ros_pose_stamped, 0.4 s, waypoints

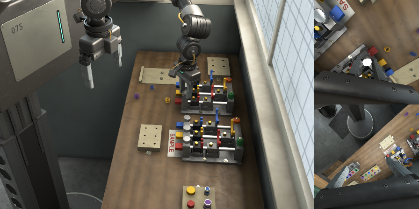R 312 42 406, 0 0 -100, 0 100 0, 110. L 350 458 85, -1 0 -100, -92 40 1, 33. Base. Camera 875 -576 964, -42 65 -63, 84 54 0
right_pose: {position: {x: 0.3122, y: 0.0423, z: 0.4056}, orientation: {x: -0.001, y: 1.000, z: 0.001, w: 0.001}}
right_gripper: {position: 0.1100}
left_pose: {position: {x: 0.3504, y: 0.4579, z: 0.0854}, orientation: {x: 0.547, y: -0.837, z: -0.002, w: 0.003}}
left_gripper: {position: 0.0326}
base: {forward: 0.0000, left: 0.0000, turn_left: 0.000}

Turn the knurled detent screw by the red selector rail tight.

right_pose: {position: {x: 0.3117, y: 0.0420, z: 0.4056}, orientation: {x: -0.001, y: 1.000, z: -0.003, w: 0.002}}
left_pose: {position: {x: 0.3500, y: 0.4577, z: 0.0857}, orientation: {x: 0.865, y: -0.501, z: -0.005, w: 0.003}}
base: {forward: 0.0000, left: 0.0000, turn_left: 0.001}
